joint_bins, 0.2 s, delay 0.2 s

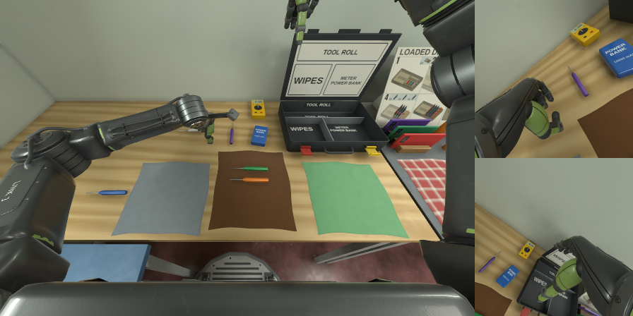R joints 109 23 -68 68 -111 97 -140, 599 -138 371, 0 0 -100, 100 0 0, 96, tips 15 -12 123, 21 106 124, 4 106 125, -13 107 122, -28 104 102. L joints 75 33 -81 101 43 -79 71, 550 98 52, 1 -1 -100, -100 -2 -1, 13, tips 17 -27 106, 18 -67 108, 6 -43 74, -10 -40 66, -22 -39 60. Torso joints 343. Base. Head 0 52. Camera 99 0 504, 61 0 -79, 0 -100 0

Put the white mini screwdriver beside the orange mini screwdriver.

128 128 128 128 128 128 128 255 128 128 128 128 128 128 128 128 128 128 128 128 128 128 128 130 130 129 106 136 143 109 36 128 128 128 128 128 128 128 128 128 128 128 128 128 128 128 128 128 128 128 128 128
